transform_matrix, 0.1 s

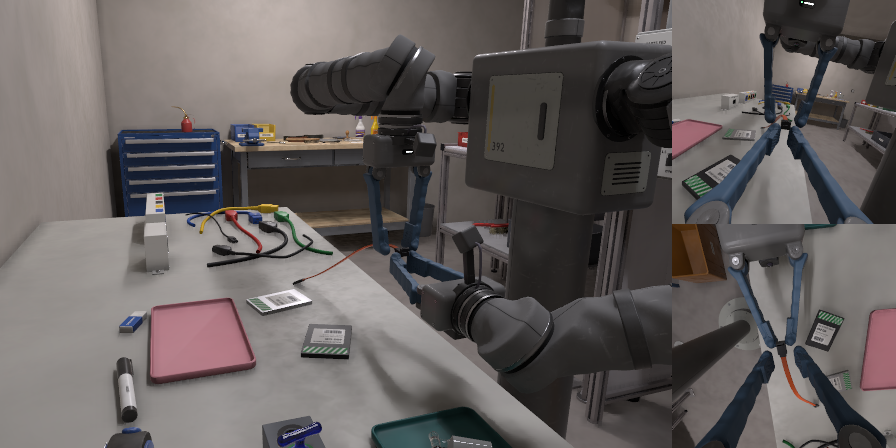R 404 86 1002, 0 -1 -100, 100 0 0, 32. L 404 116 976, -1 -100 5, -100 1 0, 12. Camera 789 741 1215, -39 -89 -24, -92 40 1
right matrix: 0.000 1.000 -0.003 0.404 1.000 0.000 -0.005 0.086 -0.005 -0.003 -1.000 1.002; gripper: 0.032
left matrix: 0.001 -1.000 -0.009 0.404 0.049 0.009 -0.999 0.116 0.999 0.001 0.049 0.976; gripper: 0.012

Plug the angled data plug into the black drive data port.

right matrix: 0.001 1.000 -0.002 0.404 1.000 -0.001 -0.006 0.082 -0.006 -0.002 -1.000 1.018
left matrix: 0.000 -1.000 -0.008 0.404 0.048 0.008 -0.999 0.116 0.999 0.000 0.048 0.976; gripper: 0.000
